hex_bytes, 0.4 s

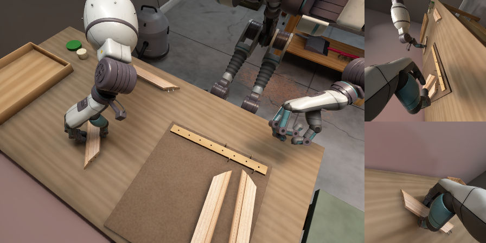R -274 618 361, -4 100 0, -97 -4 -24, 40, tips 23 26 153, 29 87 154, 6 86 154. L 313 521 289, -24 70 -67, 97 12 -22, 3, tips 24 -41 134, 27 -76 136, 9 -54 92. Base. Camera 640, 3 83 56, 100 -3 0

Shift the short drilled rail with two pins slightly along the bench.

83887E8078018263FFCA1800800800800800800800800800800800800800800800F8E800800800800800800800800800800800800
